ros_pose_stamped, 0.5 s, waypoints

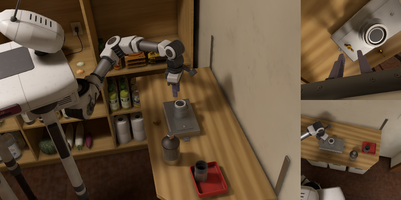R 666 -103 118, 0 -1 -100, -69 -72 0, 32. Base. Camera 142 -1059 1007, 29 70 -65, 89 -44 -8
pose: {position: {x: 0.6656, y: -0.1026, z: 0.1178}, orientation: {x: 0.928, y: -0.373, z: 0.002, w: 0.002}}
gripper: {position: 0.0318}
base: {forward: 0.0000, left: 0.0000, turn_left: 0.000}

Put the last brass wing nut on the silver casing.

pose: {position: {x: 0.5680, y: -0.1312, z: 0.1033}, orientation: {x: 0.969, y: -0.245, z: 0.003, w: 0.005}}
base: {forward: 0.0000, left: -0.0001, turn_left: 0.000}
